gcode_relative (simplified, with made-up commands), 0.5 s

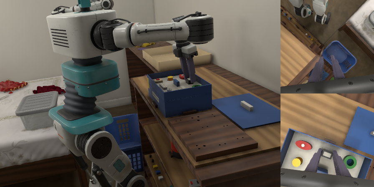R 414 -265 116, 16 -4 -99, -22 -97 0, 40. L 375 319 215, 0 0 -100, -46 89 0, 25. Base. Camera -472 -1097 510, 54 76 -35, 79 -61 -10

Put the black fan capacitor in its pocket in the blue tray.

T1 G91 G1 X0.0 Y0.0 Z0.0 A0.0 B0.0 C0.0 S54.9
